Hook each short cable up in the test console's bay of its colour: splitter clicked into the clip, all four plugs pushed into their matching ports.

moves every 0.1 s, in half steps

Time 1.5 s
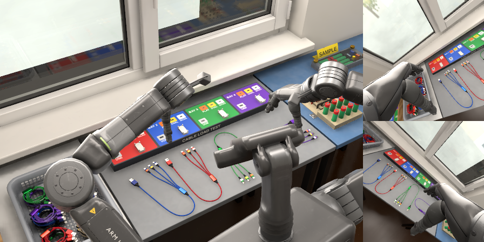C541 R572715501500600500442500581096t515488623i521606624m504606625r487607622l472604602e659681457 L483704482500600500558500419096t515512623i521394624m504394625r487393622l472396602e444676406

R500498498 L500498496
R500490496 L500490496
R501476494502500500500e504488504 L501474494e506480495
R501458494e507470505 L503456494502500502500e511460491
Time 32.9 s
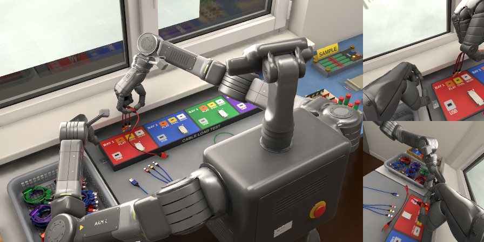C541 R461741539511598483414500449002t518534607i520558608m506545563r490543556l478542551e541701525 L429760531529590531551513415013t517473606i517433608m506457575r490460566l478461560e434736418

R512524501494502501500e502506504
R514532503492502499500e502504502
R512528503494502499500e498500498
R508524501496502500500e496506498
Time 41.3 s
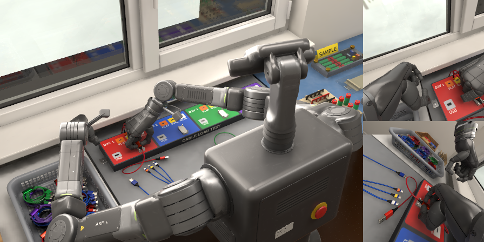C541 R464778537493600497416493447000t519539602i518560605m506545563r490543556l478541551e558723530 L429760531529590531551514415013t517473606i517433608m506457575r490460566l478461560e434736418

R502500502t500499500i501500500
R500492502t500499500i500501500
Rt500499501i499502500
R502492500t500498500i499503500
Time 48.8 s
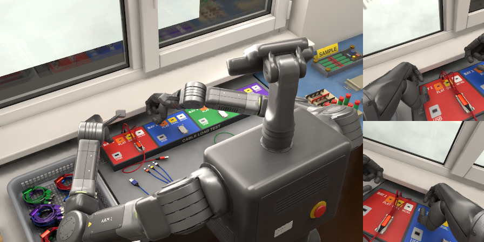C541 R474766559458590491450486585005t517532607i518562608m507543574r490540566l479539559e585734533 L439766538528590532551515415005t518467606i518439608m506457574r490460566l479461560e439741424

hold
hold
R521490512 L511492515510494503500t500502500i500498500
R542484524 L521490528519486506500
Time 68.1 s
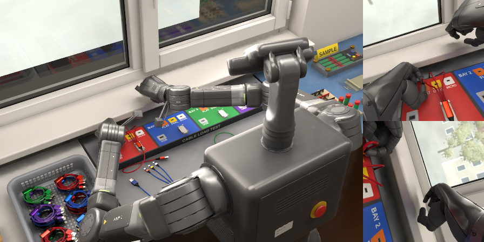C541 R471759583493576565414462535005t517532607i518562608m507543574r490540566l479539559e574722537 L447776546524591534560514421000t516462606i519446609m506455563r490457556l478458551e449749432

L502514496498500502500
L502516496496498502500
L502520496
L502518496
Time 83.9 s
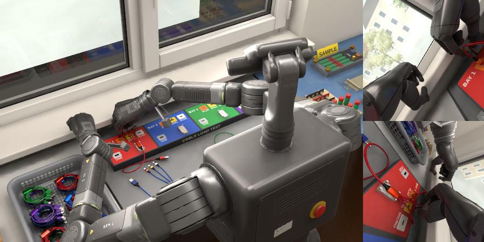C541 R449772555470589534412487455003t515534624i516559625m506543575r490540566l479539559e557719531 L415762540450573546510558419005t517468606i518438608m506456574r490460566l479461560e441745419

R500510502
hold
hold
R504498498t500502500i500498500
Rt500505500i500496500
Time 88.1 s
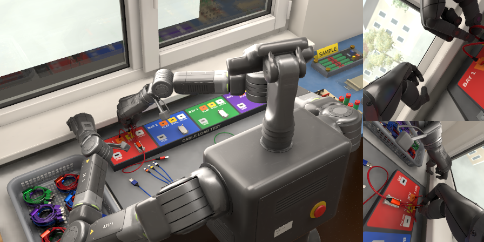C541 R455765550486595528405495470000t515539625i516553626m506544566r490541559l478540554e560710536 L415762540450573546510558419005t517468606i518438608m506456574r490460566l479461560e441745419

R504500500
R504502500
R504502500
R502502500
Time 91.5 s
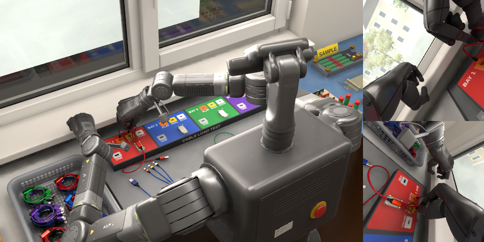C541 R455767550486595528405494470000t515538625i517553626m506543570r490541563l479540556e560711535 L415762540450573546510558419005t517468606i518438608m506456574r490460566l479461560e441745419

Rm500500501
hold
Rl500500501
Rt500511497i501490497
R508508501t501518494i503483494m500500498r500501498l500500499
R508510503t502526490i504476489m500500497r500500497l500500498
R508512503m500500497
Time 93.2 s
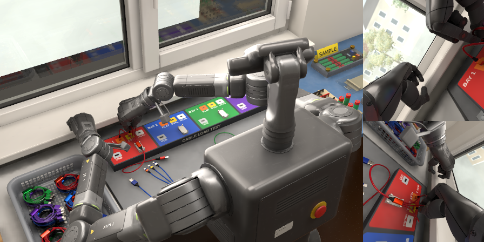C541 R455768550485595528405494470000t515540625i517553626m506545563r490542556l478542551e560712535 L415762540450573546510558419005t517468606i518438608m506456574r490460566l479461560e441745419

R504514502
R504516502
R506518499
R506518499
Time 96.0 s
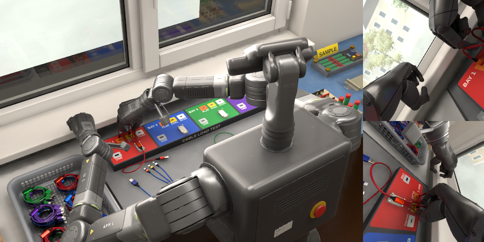C541 R455769550486595528405495470006t515532625i516561626m506544575r490540566l478539560e560713535 L415762540450573546510558419005t517468606i518438608m506456574r490460566l479461560e441745419

R506452501498500504500
R519450514488504521500
R535466531475508538500e579532525
R546492546466510549500e591568512
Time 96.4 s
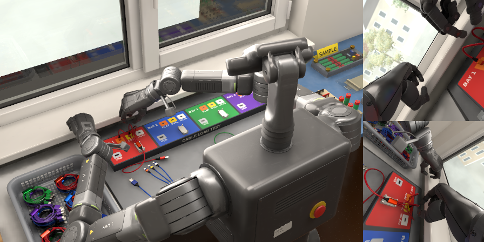C541 R458761553474594521406480474006t515532625i516561626m506544575r490540566l478539560e569713539 L415762540450573546510558419005t517468606i518438608m506456574r490460566l479461560e441745419

R543518548467510551500e575592487
R525544536479508536500
R505556516
R492548501498500504500
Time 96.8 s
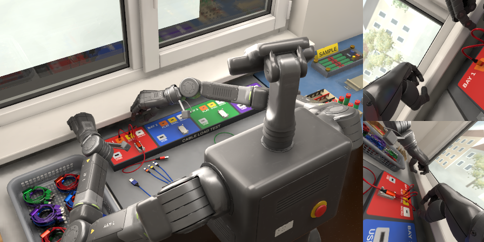C541 R462768560452587509413454483006t515532625i516561626m506544575r490540566l478539560e578729535 L415762540450573546510558419005t517468606i518438608m506456574r490460566l479461560e441745419

R490534499
R494516501
hold
hold
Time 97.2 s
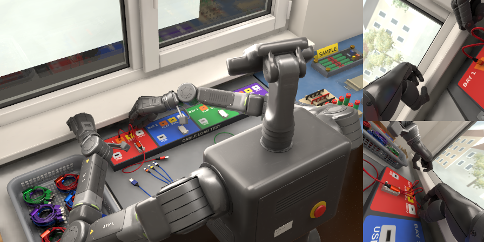C541 R461773560451587509413453483006t515532625i516561626m506544575r490540566l478539560e575732532 L415762540450573546510558419005t517468606i518438608m506456574r490460566l479461560e441745419

hold
hold
Rt500506500i500494500
hold
Rt500506500i501493500
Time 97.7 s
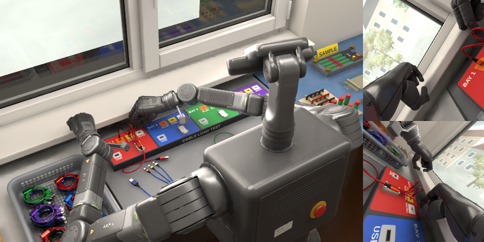C541 R461773560452587509413453483000t515537625i516557626m506544575r490540566l478539560e575732532 L415762540450573546510558419005t517468606i518438608m506456574r490460566l479461560e441745419

Rt500506499i501493499
Rt500506500i501493499
Rt500507499i501494498
Rt500508499i501494498
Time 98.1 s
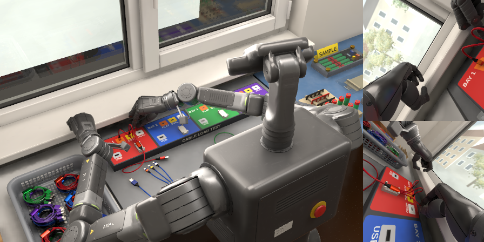C541 R461773560452587509413453483000t515540626i516554626m506544575r490540566l478539560e575732532 L415762540450573546510558419005t517468606i518438608m506456574r490460566l479461560e441745419

Rt500506499i501496499
Rt500507497i501491497m500500498r500500499l501500499
Rt500508497i501489497m500500497r500500497l501500497
Rm500500497
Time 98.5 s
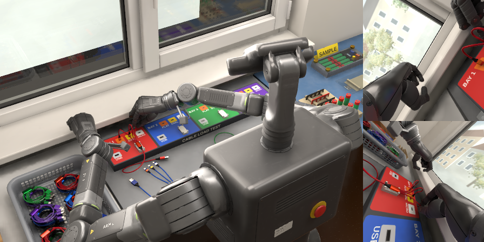C541 R461773560452587509413453483000t515540625i516554626m506544572r490540564l479539558e575732532 L415762540450573546510558419005t517468606i518438608m506456574r490460566l479461560e441745419

Rm500500497r500500497
Rm500500497r500500497l500500498
Rm500500497l500500498
R502486496502500496500m500500497r500501498l500500498
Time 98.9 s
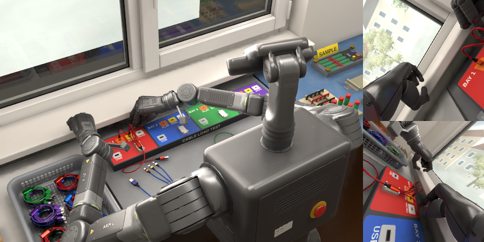C541 R461773560452587509413454483000t515540625i516553626m506544569r490540561l479540555e575732532 L415762540450573546510558419005t517468606i518438608m506456574r490460566l479461560e441745419

R501474494503498492500m500500497r500501498l500501498
R501466492503498486500
R501468490504496480500r500501499
R501470488506494473500
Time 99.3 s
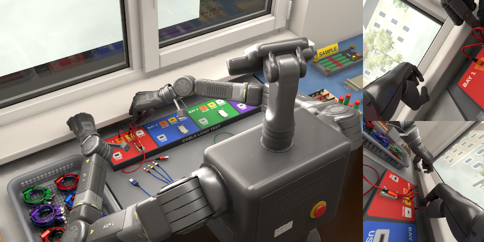C541 R461767558462592511409465480000t515540625i516553626m506544566r490541559l478541554e575724536 L415762540450573546510558419005t517468606i518438608m506456574r490460566l479461560e441745419

R501474486507494469500e469438517
R501478488507494467500e463438510
R501482490507494467500
R501486490509494467500
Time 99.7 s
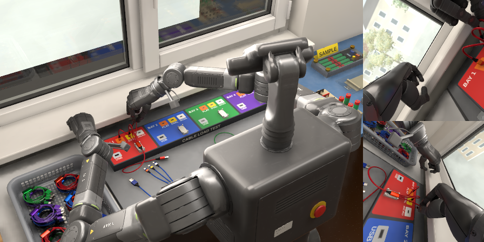C541 R461763556484598514404488475000t515540625i516553626m506544566r490541559l478541554e567712538 L415762540450573546510558419005t517468606i518438608m506456574r490460566l479461560e441745419

R501490490509494465500
R501490492509494465500
R501490492507494465500
R501490490507494467500
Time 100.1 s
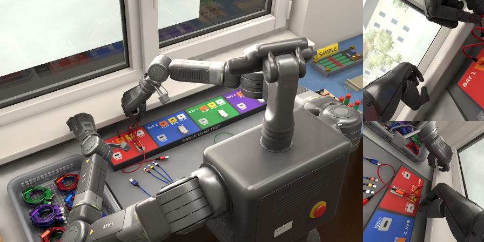C541 R462762555508598519405513471000t515540625i516553626m506544566r490541559l478541554e556705535 L415762540450573546510558419005t517468606i518438608m506456574r490460566l479461560e441745419

R501490490507494469500
R501492494506496477500
hold
R504496500
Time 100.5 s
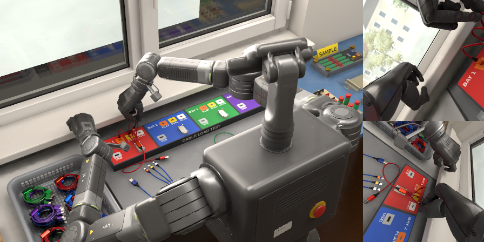C541 R462761554520595522409526469000t515540625i516553626m506544566r490541559l478541554e547701529 L415762540450573546510558419005t517468606i518438608m506456574r490460566l479461560e441745419

hold
hold
hold
R508494497498500498500 L509498489491490491500
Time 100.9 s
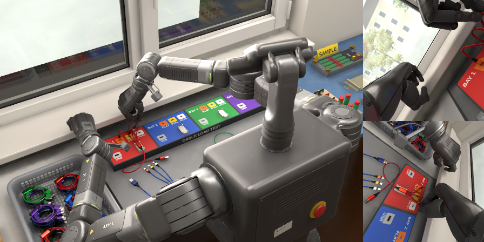C541 R462761554520595522408526469000t515540625i516553626m506544566r490541559l478541554e547701530 L415762540450573546510558419005t517468606i518438608m506456574r490460566l479461560e441745419

R514490497494500497500 L516502480480480480500
R518490500491500495500 L525504472469472469500
R518494502489500493500 L531506465462468463500e494480539
R514498501491500495500 L529506465463470467500
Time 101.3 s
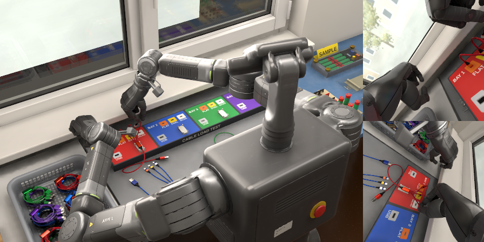C541 R465760554524596516410528468000t516541625i516553626m506544566r490541559l478541554e547701529 L420765532462591518538533414005t517468606i518438608m506456574r490460566l479461560e440742424

L524504474472476475500
L513502485483486486500
L505498493
hold
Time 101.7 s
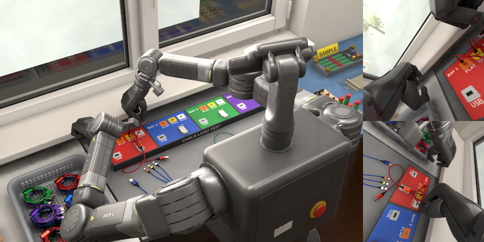C541 R466761554524596515410528467000t516541625i516553626m506544566r490541559l478541554e547701529 L422766529469595505548520414005t517468606i518438608m506456574r490460566l479461560e440741429

hold
hold
R511498491498500496500
R519500484495500490500
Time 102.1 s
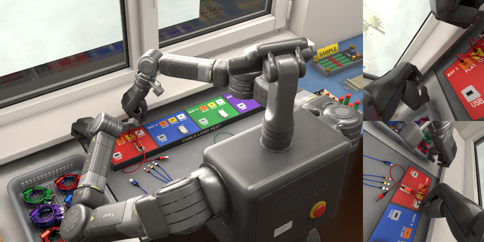C541 R467761553526595514410530467000t516541625i516553626m506544566r490541559l478541554e547701529 L422766529469595505548520414005t517468606i518438608m506456574r490460566l479461560e440741429

R522500480495500486500
R520500480495500486500
R513498485
R507498493
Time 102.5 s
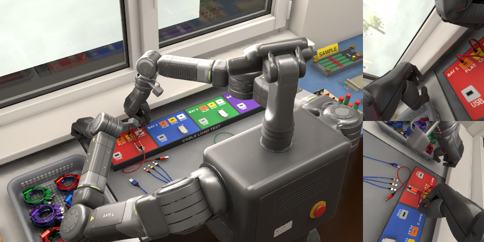C541 R470761549533594512413535466000t516541625i516553626m506544566r490541559l478541554e546701529 L422766529469595505548520414005t517468606i518438608m506456574r490460566l479461560e440741429

hold
hold
hold
hold
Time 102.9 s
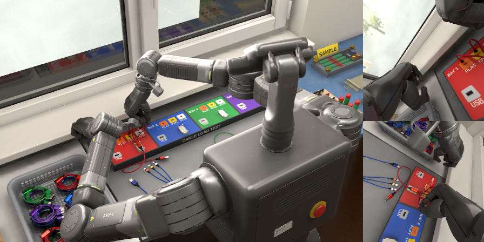C541 R470761549533594512413535466000t516541625i516553626m506544566r490541559l478541554e547701529 L422766529469595505548520414005t517468606i518438608m506456574r490460566l479461560e440741429

hold
hold
R504500498
hold
hold
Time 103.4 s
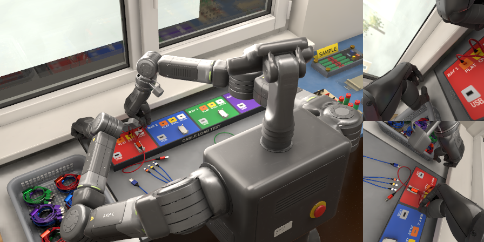C541 R470761549533594512413535466000t516541625i516553626m506544566r490541559l478541554e547701529 L422766529469595505548520414005t517468606i518438608m506456574r490460566l479461560e440741429

hold
hold
R504498500 L511502507501506494500
R508500501 L517506514503510488500
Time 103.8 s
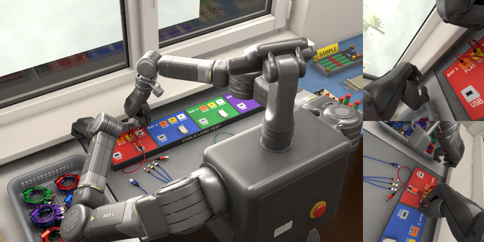C541 R470761549533594512413535466000t516541625i516553626m506544566r490541559l478541554e547701529 L423766530471595506547520414005t517468606i518438608m506456574r490460566l479461560e440741429

R510502501 L520508518503512486500
R510504501 L520508516503512486500
R510504501 L522508516503512486500
R510502501 L520508516503512488500
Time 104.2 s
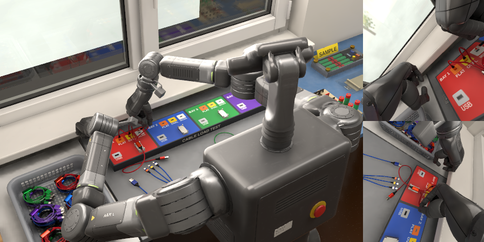C541 R472763550533594512413535466000t516541625i516553626m506544566r490541559l478541554e548702530 L427769534482598510541517410005t517468606i518438608m506456574r490460566l479461560e441741430

L513504511503508492500
hold
hold
hold
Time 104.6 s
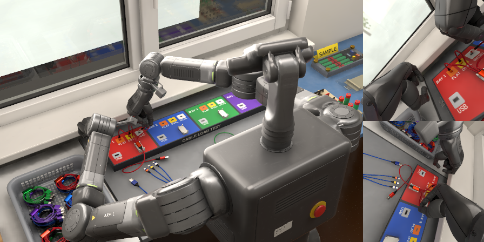C541 R472763550533594512413535466000t516541625i516553626m506544566r490541559l478541554e549702531 L429769535486598512538516409005t517468606i518438608m506456574r490460566l479461560e441741430

R508498495
R509500493
R510502495
R506502497
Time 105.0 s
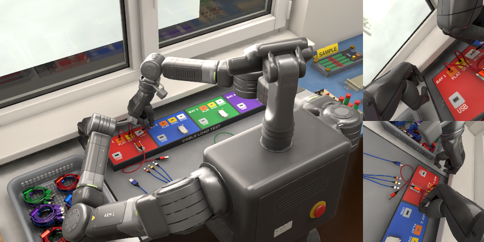C541 R473763549533594512413535466000t516541625i516553626m506544566r490541559l478541554e550702532 L429769535486598512538516409005t517468606i518438608m506456574r490460566l479461560e441741430

hold
hold
hold
hold
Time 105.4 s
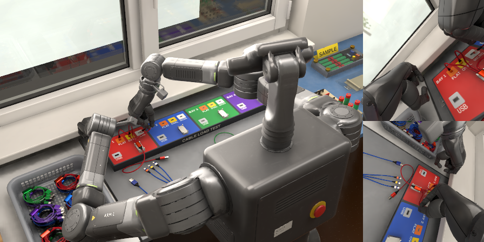C541 R473764549533594512413535466000t516541625i516553626m506544566r490541559l478541554e551702532 L429769535486598512538516409005t517468606i518438608m506456574r490460566l479461560e441741430

R502500500
R502502502
R500502502
R498500504
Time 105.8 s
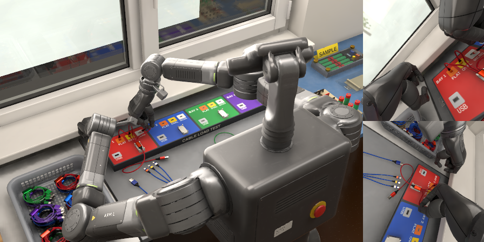C541 R473764550533594512413535466000t516541625i516553626m506544566r490541559l478541554e550703531 L429769535486598512538516409005t517468606i518438608m506456574r490460566l479461560e441741430

R498498502
R500498502
R500498502
hold
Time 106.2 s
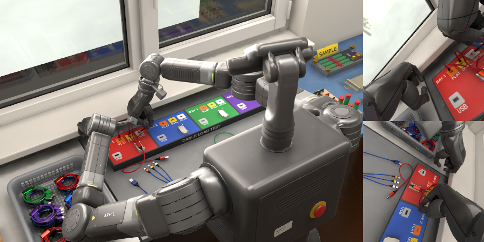C541 R472765550533594511413535466000t516541625i516553626m506544566r490541559l478541554e549703530 L429769535486598512538516409005t517468606i518438608m506456574r490460566l479461560e441741430

hold
hold
R500494502500500502500
R499492508502500504500
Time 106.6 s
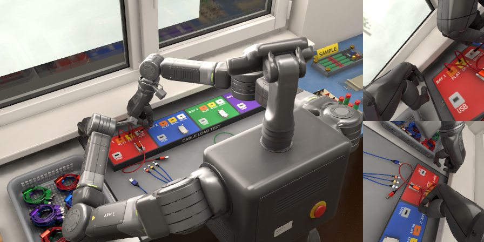C541 R472764551533594512413535466000t516541625i516553626m506544566r490541559l478541554e548703530 L429769535486598512538516409005t517468606i518438608m506456574r490460566l479461560e441741430

R495490511503500506500
R495490511503500506500
R493490509
R495492509502500504500
